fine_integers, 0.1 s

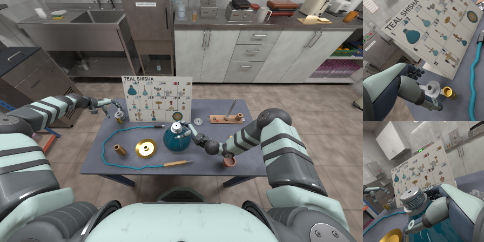R 461 25 845, 8 97 -23, 100 -9 0, 81, tips 13 -9 103, 18 88 105, 3 88 105, -10 88 102. L 596 414 834, -3 -17 -98, -91 41 -4, 78, tips 13 6 104, 18 -84 105, 3 -85 105, -11 -85 102. Base. Head 0 55. Camera 127 2 1406, 57 0 -82, 0 -100 0
46066,2454,84462,-14471,-13278,-11491,8060,1286,-912,10332,1800,8782,10457,340,8768,10506,-1037,8841,10227,59608,41419,83408,16302,-25356,1901,7782,1270,587,10438,1779,-8445,10536,343,-8465,10538,-1051,-8513,10211,0,0,0,28,9587

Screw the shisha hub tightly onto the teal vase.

46080,2438,84491,-14464,-13279,-11489,8060,1286,-861,10321,1805,8697,10429,338,8749,10508,-1030,8822,10231,60896,41441,82149,14991,-26911,907,7763,1277,577,10452,1772,-8417,10514,343,-8459,10494,-1057,-8563,10209,0,-3,2,33,9583
